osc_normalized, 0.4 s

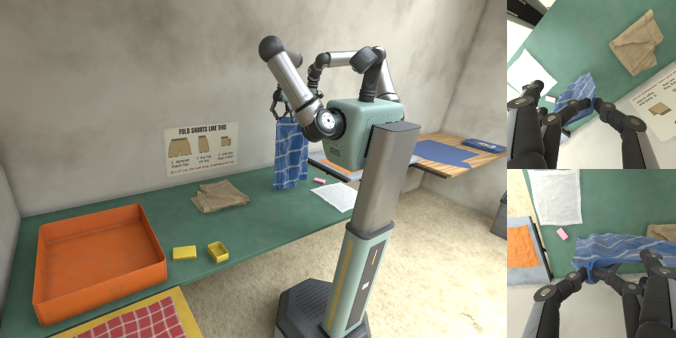R 470 -97 490, 0 0 -100, 1 100 0, 2, tips 0 -13 143, 23 78 145, 0 7 143, -23 83 144. L 472 113 485, 1 1 -100, 72 69 1, 0, tips 0 10 144, 23 -77 146, 0 -8 145, -23 -77 145. Base. Camera -651 1030 830, 75 -52 -42, -54 -84 7

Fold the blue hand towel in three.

[0.002, 0.004, 0.220, 0.000, 0.000, 0.000, 1.00, 0.000, 0.000, 0.000, 0.000, 0.000, 0.000, 0.000, 0.000, 0.000, 0.000, 0.000, 0.000, 0.005, -0.001, 0.219, 0.000, 0.000, 0.000, 1.00, 0.000, 0.000, 0.000, 0.000, 0.000, 0.000, 0.000, 0.000, 0.000, 0.000, 0.000, 0.000, 0.000, 0.000, 0.000]
